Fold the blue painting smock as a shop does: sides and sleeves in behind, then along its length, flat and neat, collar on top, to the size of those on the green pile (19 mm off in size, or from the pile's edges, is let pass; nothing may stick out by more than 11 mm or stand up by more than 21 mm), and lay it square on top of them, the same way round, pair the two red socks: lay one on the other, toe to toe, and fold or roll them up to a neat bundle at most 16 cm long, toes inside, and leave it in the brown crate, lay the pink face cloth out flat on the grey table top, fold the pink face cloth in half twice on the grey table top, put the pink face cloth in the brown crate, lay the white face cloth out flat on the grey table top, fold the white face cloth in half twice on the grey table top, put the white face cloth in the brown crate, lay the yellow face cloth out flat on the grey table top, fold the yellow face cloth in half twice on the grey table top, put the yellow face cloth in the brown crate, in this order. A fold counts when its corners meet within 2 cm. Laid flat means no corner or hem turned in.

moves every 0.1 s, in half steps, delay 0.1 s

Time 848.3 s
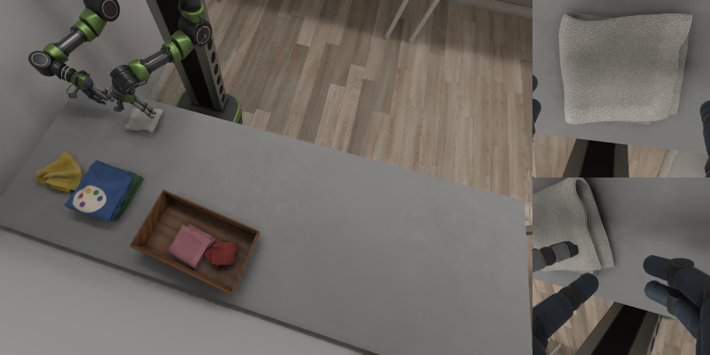C570 R317739429541591490412542521036t500473646i512526647m488526647e326686510 L352743416500600500403500523126t500575646i512426647m488426647e429686475

hold
R510500500500498502500t500492500i500508500m500508500 L518498501t500491500i500508500m500509500
R516500499500496502500t500483500i500517500m500517500 L537496498t500488500i500512500m500512500
R523500498500494500500t500476500i500524500m500524500 L551496499i500511499
R525498498500494500500t500475500i500526500m500526500 L555496497t500491499i500509499m500509499
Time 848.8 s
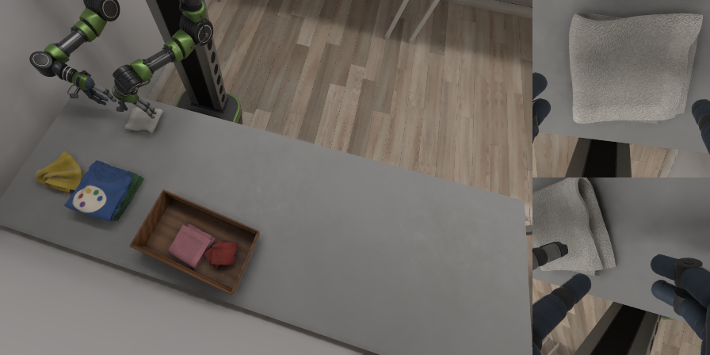C570 R319739429541591491411542519056t500462646i512536647m488536647e326686510 L355742416500600500403500523114t500566646i512435647m488436648e430686476

R523498496500494500500 L555496497t500494501i500504501m500504501
R523500496500494500500 L555496497t500498499i500503500m500501499
R523500496498494500500 L555498497t500495501i500506501m500503501
R523500496 L553498497t500486501i500513501m500511501
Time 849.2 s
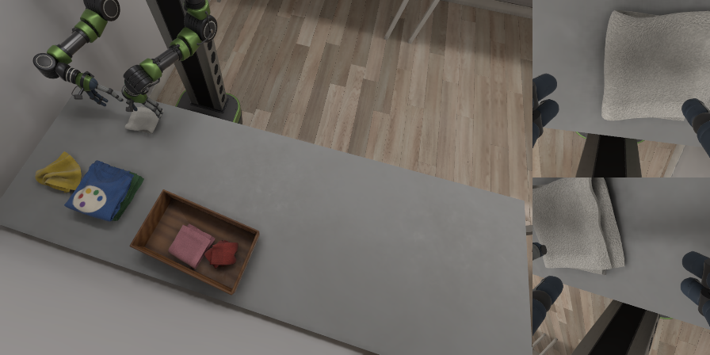C570 R323739428541591493411542516098t500442646i512557647m488557647e326686510 L365742416500600500403500523102t500560646i512441647m488440647e434686480

R523504498500496500500 L553502497t500498500i500501500m500501500
R523510498500496500500 L553504497t500503499i500496499m500499499
R525516498500494500500 L553508499i500493499
R525516496 L553510499
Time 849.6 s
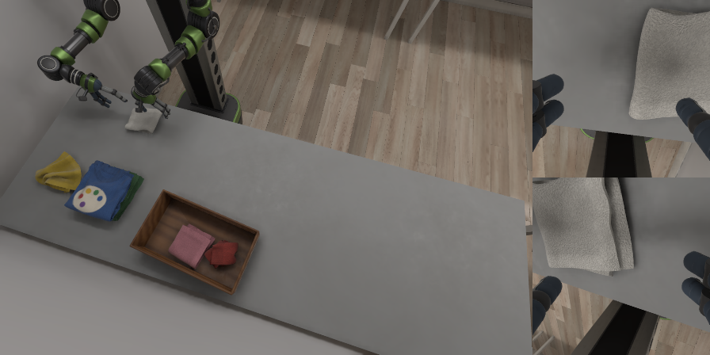C570 R327740427541591493410542514099t500442646i512558647m488558647e327686510 L375742415500600500403500523095t500556646i512445647m488444647e436686485

R525516496500496500500 L553510499
R525516496500496500500 L553510497
R525516498500496500500 L551510497
R525516498500496500500 L549512498
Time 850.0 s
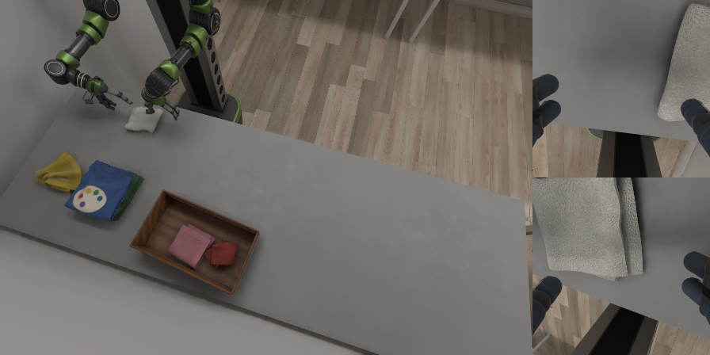C570 R331744426541591495410542511099t500442646i512558647m488558647e326686509 L384744414500600500403500523099t500559646i512442647m488442647e437686489

R521518497 L535520500
R519520497 L516528503
R517520497 L503532505
R517520497 L499534504
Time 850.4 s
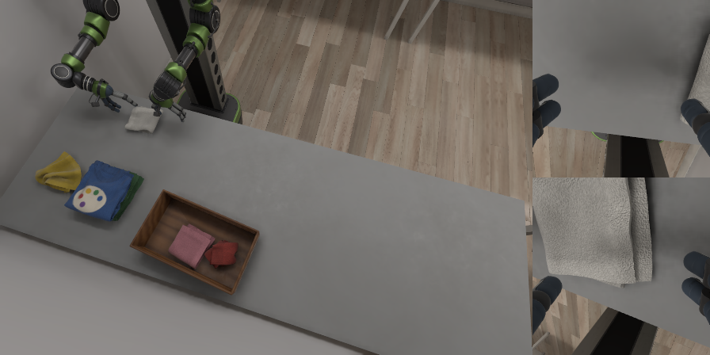C570 R335747426541591496410542510099t500442646i512558647m488558647e326686509 L390748414500600500403500523099t500559646i512442647m488442647e437685491

R517520497 L499534504
R517520497 L499532504
R517518495 L499528504
R517516497 L497524504
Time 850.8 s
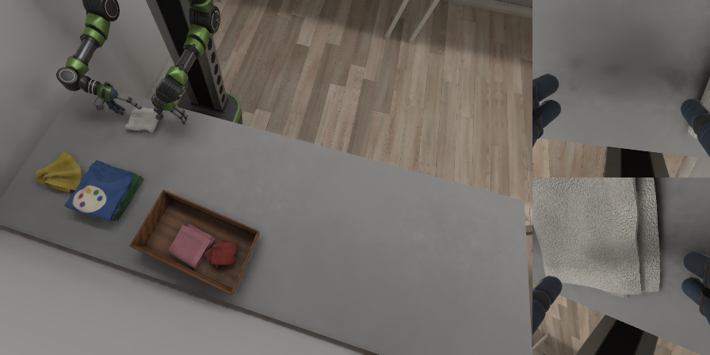C570 R338751425541591496410542510099t500442646i512558647m488558647e326686508 L389754415500600500403500523099t500559646i512442647m488442647e437685490

R515512496 L497522504
R514512498 L495518503
L497512504
hold
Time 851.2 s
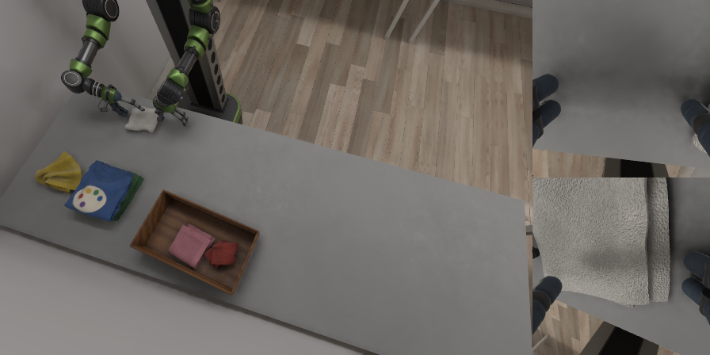C570 R341753424541591495410542510099t500442646i512558647m488558647e326686508 L389758415500600500403500523099t500559646i512442647m488442647e437686490

R502500500
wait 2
R504500501
R506500501
R508500501
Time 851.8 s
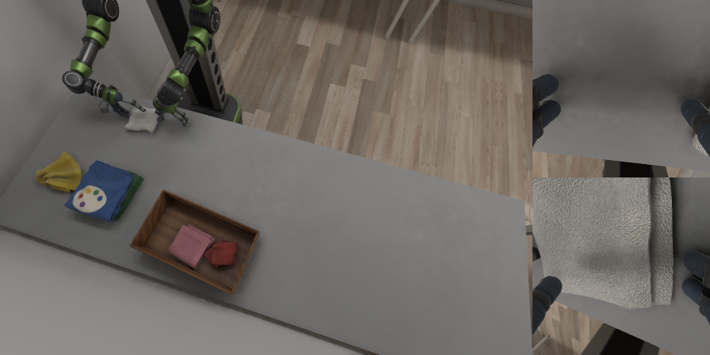C570 R342754423541591495410542510099t500442646i512558647m488558647e326686507 L389759415500600500403500523099t500559646i512442647m488442647e437686490

R508500501
R508500499
R506500499
R508500501498502500500
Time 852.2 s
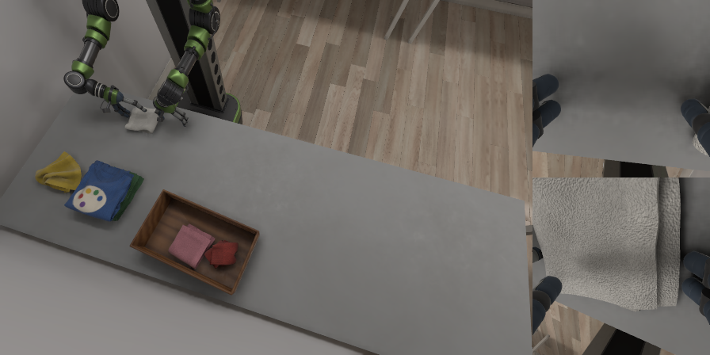C570 R343754423541591495410542510099t500442646i512558647m488558647e326686507 L389759415500600500403500523099t500559646i512442647m488442647e437686490

R508498503
R510498504500504500500
R510496504500506500500
R510498504
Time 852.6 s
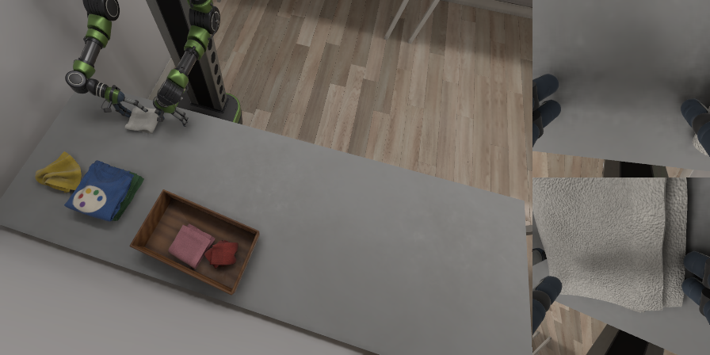C570 R344754423541591494410542511099t500442646i512558647m488558647e326686508 L389759415500600500403500523099t500559646i512442647m488442647e437686490

R510498504500504500500
R510498504500504500500
R510498504500506500500
R508498503
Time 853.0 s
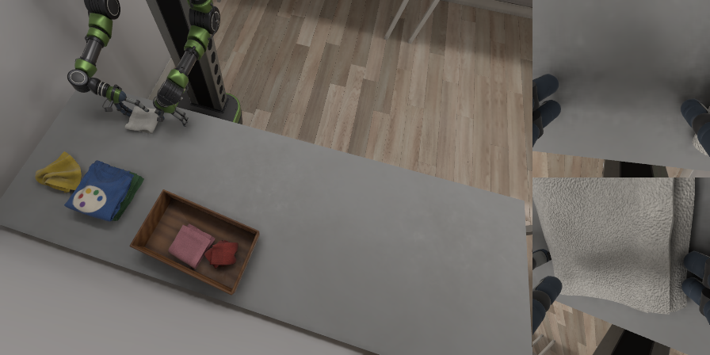C570 R346754424541591493410542514099t500442646i512558647m488558647e327686511 L389759415500600500403500523099t500559646i512442647m488442647e437686490

hold
hold
hold
R502500500499500504500 L506496499
R502502500501500506500 L510492500
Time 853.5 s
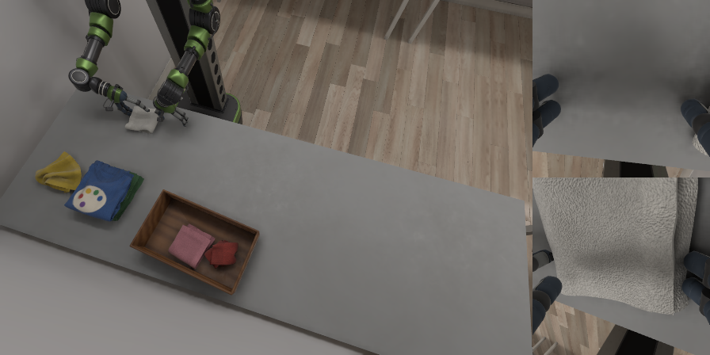C570 R346754424541591493410542515099t500442646i512558647m488558647e327686511 L389759415500600500403500523099t500559646i512442647m488442647e437686490

R504502501502500511500 L514488498
R504504501502500511500 L514488498
R504504501502500511500 L514488498
R504504501500500510500 L514490498
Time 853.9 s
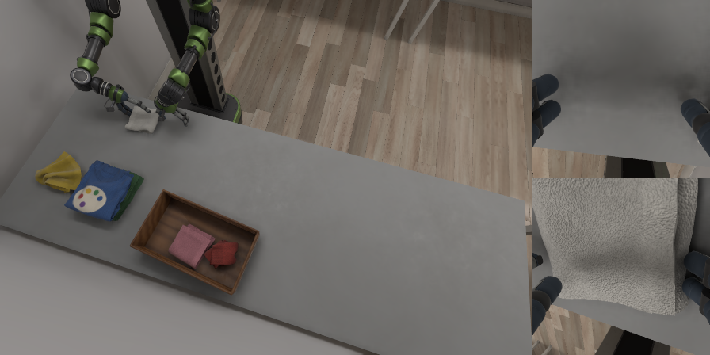C570 R347754424536593494408537516099t500442646i512558647m488558647e327686512 L391757414500600500403500523099t500559646i512442647m488442647e437685490

R504502501500500510500 L514488498
R504504503502500513500 L515488496
R504502503502500511500 L513486496
R502504502503500509500 L511486496
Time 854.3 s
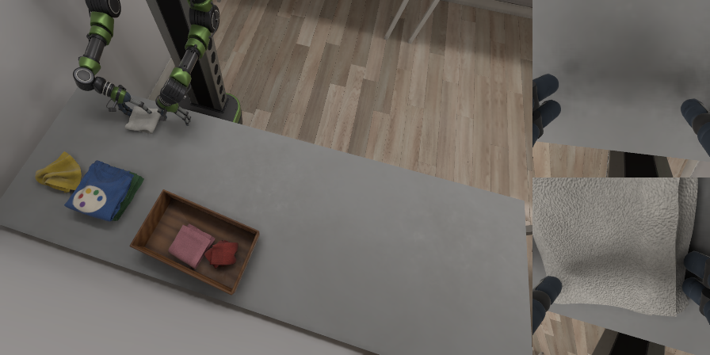C570 R347755424530595494406530516099t500442646i512558647m488558647e327686512 L393755414500600500403500523099t500559646i512442647m488442647e437685491

R502502500501500508500 L511484496
R502502500501500508500 L511484496
R504502501501500508500 L511484496
R502502502501500506500 L511484498
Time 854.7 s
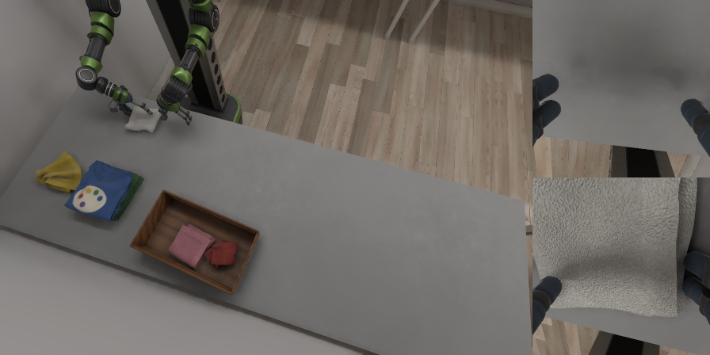C570 R348756424525597495405525516099t500442646i512558647m488558647e327686512 L395753413500600500403500523099t500559646i512442647m488442647e436685491

R502502502501500506500 L511484498
R502502500501500508500 L509482495
R502504500501500508500 L509482495
R504502501501500508500 L509484495
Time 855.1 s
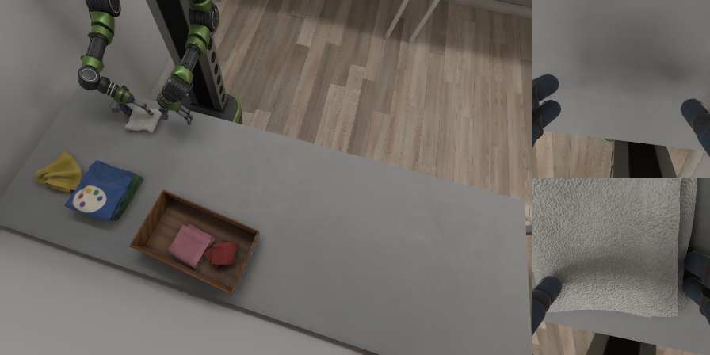C570 R348756424520598496403520516099t500442646i512558647m488558647e327686513 L397750412500600500403500523099t500559646i512442647m488442647e436685491

L506490499
R502500502 L504494501
hold
hold
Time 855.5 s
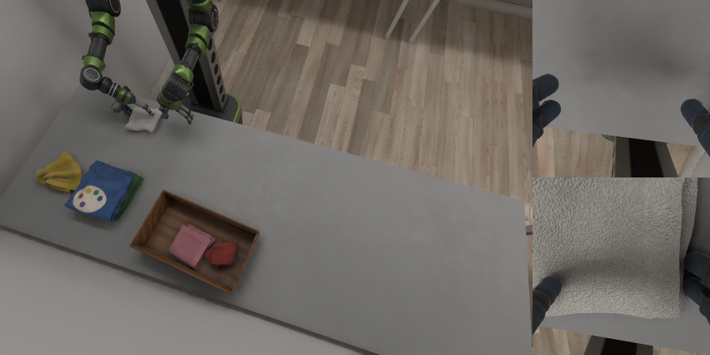C570 R348757424517599496403517516099t500442646i512558647m488558647e327686513 L398748411500600500403500523099t500559646i512442647m488442647e436685491

hold
R502498500t500492500i500507500m500507500
R506498501
R508498499502500502500
R508500499
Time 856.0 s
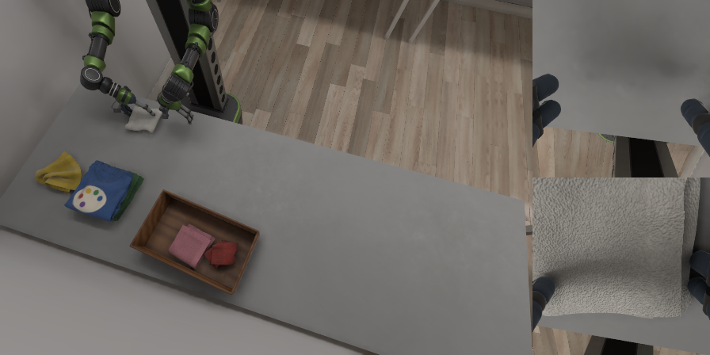C570 R349757424517599496403517516112t500435646i512563647m488564647e327686513 L398748411500600500403500523099t500559646i512442647m488442647e436685491

R506500501
R506500501500500502500
hold
hold
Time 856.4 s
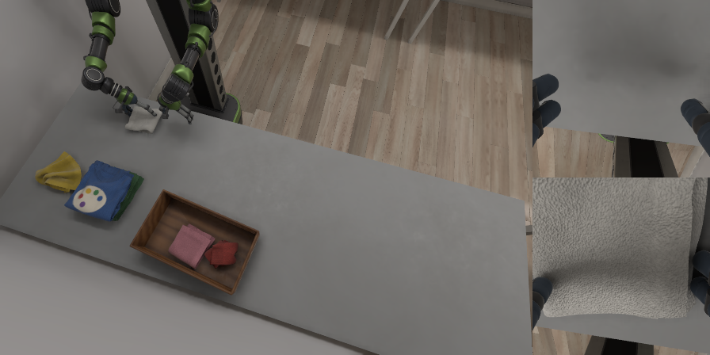C570 R350757423515599497403515517114t500433646i512564647m488565647e327686512 L398748411500600500403500523099t500559646i512442647m488442647e436685491

hold
hold
R498498502 L490498496
R496498501 L479498492
R496498501 L471498489
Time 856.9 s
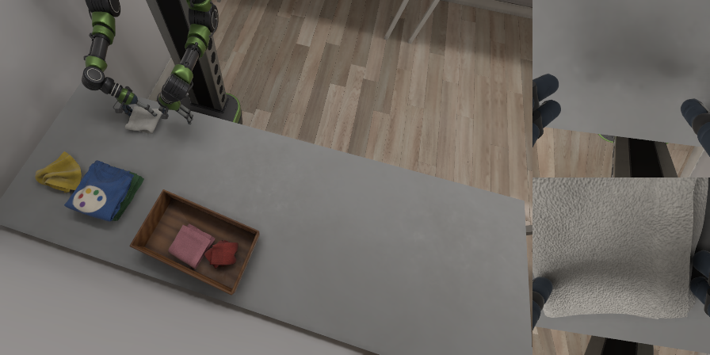C570 R350757423515599497403515517114t500433646i512564647m488565647e327686512 L397748411500600500403500523099t500559646i512442647m488442647e436685491

R496498501 L471498489
R496498501 L471498489
R496498501 L471498489
R496500501500500498500 L471498489
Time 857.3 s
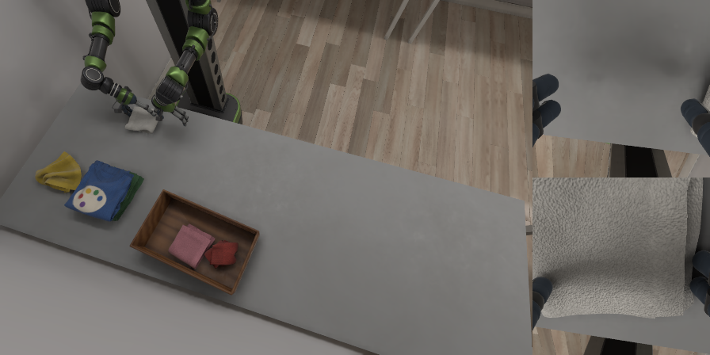C570 R349757423515599497403515517114t500433646i512564647m488565647e327686512 L392748408500600500403500523099t500559646i512442647m488442647e435686487

R496500501 L471498489
R496500501 L471498489
R494498499 L471498489
L471500493
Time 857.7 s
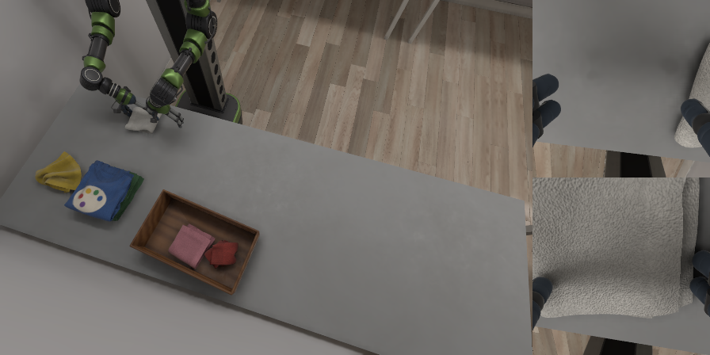C570 R348757423516599497403516517114t500433646i512564647m488565647e327686512 L387748406500600500403500523099t500559646i512442647m488442647e434686483

R496498501 L470504495
R496500501 L470506499
R496500501500500502500 L470506499
L470506499
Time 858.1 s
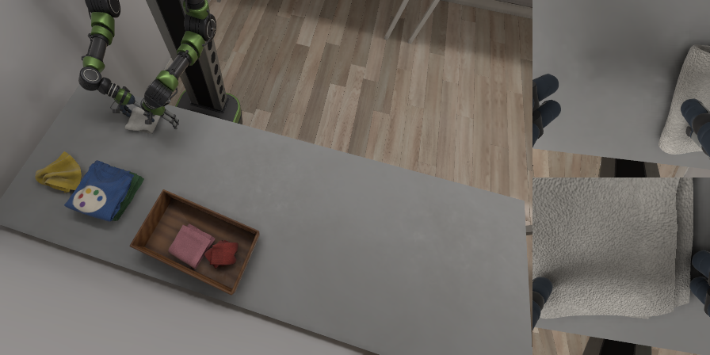C570 R347757423516599497403516517114t500433646i512564647m488565647e327686512 L382748405500600500403500523099t500559646i512442647m488442647e433686480

R498500502 L468506497
R498500502500500502500 L468504498
R496500501 L472506499
R498500502500500502500 L480508499
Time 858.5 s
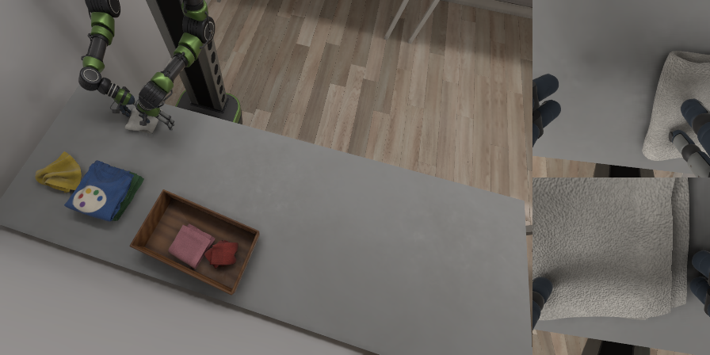C570 R346757423515599497403515517114t500433646i512564647m488565647e327686512 L376750404500600500403500523099t500559646i512442647m488442647e432686477

R500502502500500502500 L492510501
R502502502499500504500 L498512502
R502502502501500504500 L502512502
R502500500501500504500 L502512502
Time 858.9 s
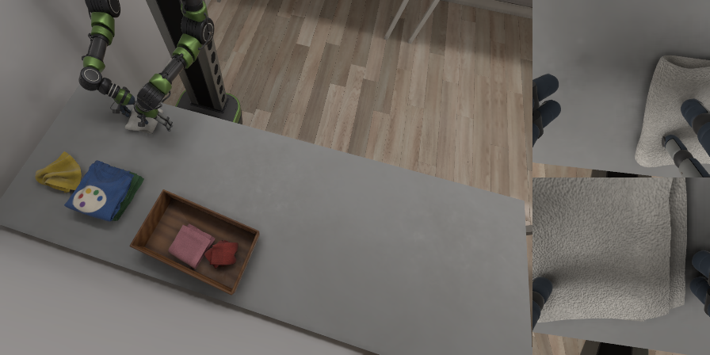C570 R346758423513599497402513517114t500433646i512564647m488565647e327686512 L374752404500600500403500523099t500559646i512442647m488442647e431686476

R500502500 L502512502
R500502500499500504500 L500512502
L500510500
R502500502 L500508502
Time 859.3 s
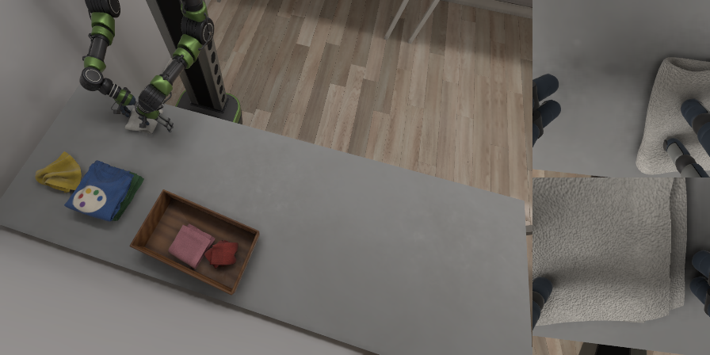C570 R346758423511599498402511517114t500433646i512564647m488565647e327686511 L374754404500600500403500523099t500559646i512442647m488442647e431686476

hold
Rt500501500 L502500502
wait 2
R504500503 L502500500
R506500503502502502500 L504500501
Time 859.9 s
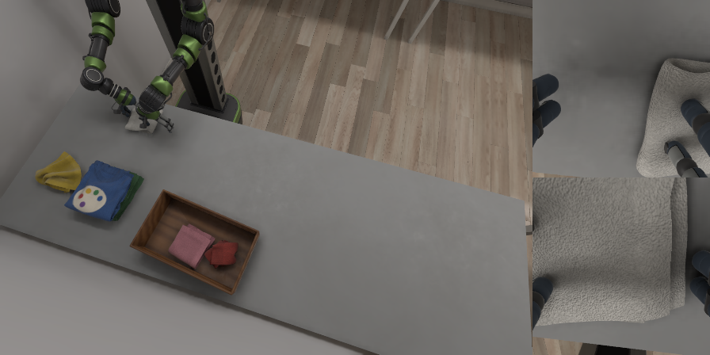C570 R346758423510599497402511517113t500434646i512564647m488565647e327686512 L374755404500600500403500523099t500559646i512442647m488442647e431686476

R508498503502504502500 L506500501
R508498503
R508498503500504500500 L506500501
R508500503 L506500501
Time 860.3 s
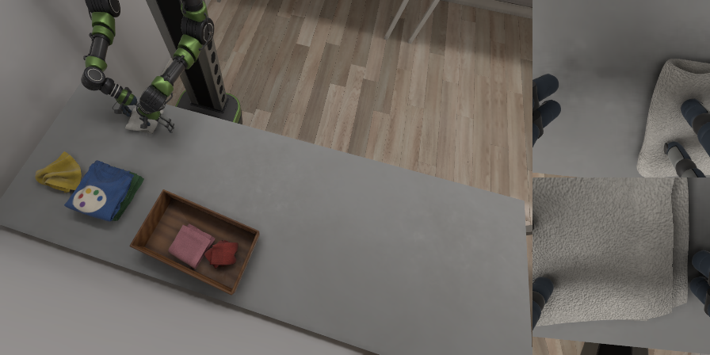C570 R347758423509600498402510518113t500434646i512564647m488565647e327686512 L375755404500600500403500523099t500559646i512442647m488442647e431686476

R510500504500504500500 L506500501
R510500504 L506500503
R510500504500504502500 L506500503
R508500503 L506500503
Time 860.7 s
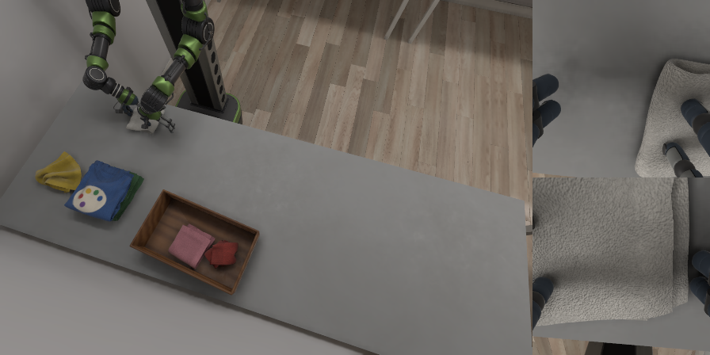C570 R349758423510600498403510520113t500434646i512564647m488565647e327686513 L376755404500600500403500523099t500559646i512442647m488442647e431686476

Rt500499500
hold
Rt500499500
Rt500500499
Rt500500499
R502496500t500503500i500497500m500496500 L502498500t500496500i500504500m500504500
R500488502t500512501i500489500m500489500 L502490500t500495500i500505500m500510500
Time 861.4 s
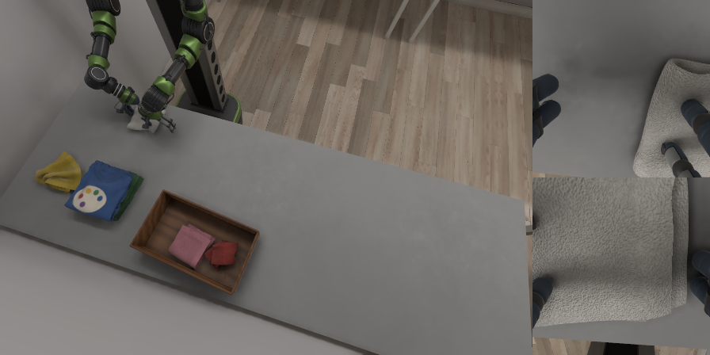C570 R350758424509600498403509522113t500434645i512564647m488565647e327686513 L376755404500600500403500523099t500559646i512442647m488442647e431686477

R498478502t500514501m500489500 L504482501t500495500m500505500
R495470503t500512500i500489500m500489500 L504476501t500495500i500505500m500505500
R495468503t500511500i500489500m500489500 L504472501t500495500i500505500m500503500
R495466503t500511500i500489500m500489500 L504472501t500499500i500501500m500500499
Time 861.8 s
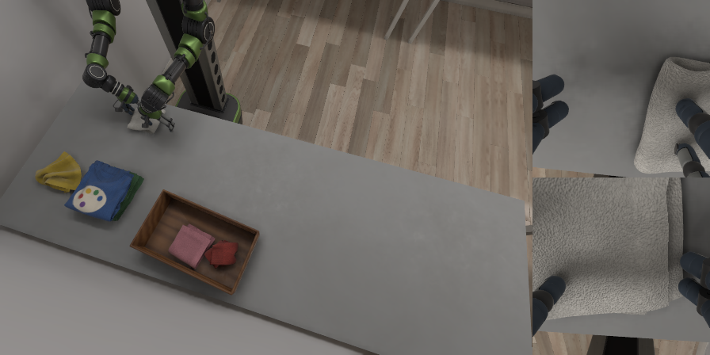C570 R349755424509600498403509522090t500446646i512554647m488554647e327686514 L377753404500600500403500523088t500554645i512447647m488449647e432686477

R493468505t500512500i500489500m500489500 L504474501t500494500i500505500m500505500
R488466512493494505500t500502500i500499500m500498500 L500478502500496498500t500498500i500502500m500501500
R480466523488486510500t500511498i500492499m500491499 L495480503500494500500t500494500i500505500m500505500
R476466530485480516500t500503500i500495500m500496500 L493482505500492500500t500501500i500501500m500499500
